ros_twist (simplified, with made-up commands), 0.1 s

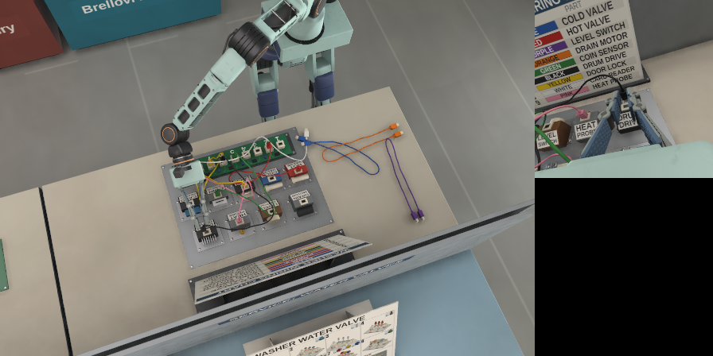R 574 -544 115, 90 -2 -44, -3 -100 -1, 15. Base. Camera 1022 -540 1550, -33 15 -93, 34 94 3

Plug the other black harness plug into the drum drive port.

twist: {linear: {x: 0.002, y: 0.010, z: -0.015}, angular: {x: 0.00, y: 0.00, z: 0.00}}
gripper: {position: 0.000}
cmd_vel: {linear: {x: 0.000, y: 0.000}, angular: {z: 0.00}}
